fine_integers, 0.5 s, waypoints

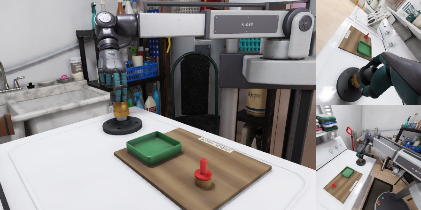R 440 -536 108, 1 -1 -100, 88 48 0, 52, tips 15 14 122, 24 81 123, 6 81 123, -8 29 64, -17 31 56. Camera 1085 -270 287, -93 -21 -30, -21 98 -4
43998,-53553,10758,15990,26903,-116,5182,1452,1401,12192,2374,8088,12289,565,8078,12267,-770,2863,6422,-1695,3137,5604

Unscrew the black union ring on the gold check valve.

44004,-53584,10870,16168,26816,-22,5413,1436,1304,12191,2374,8206,12294,564,8201,12277,-770,2863,6522,-1661,3142,5657
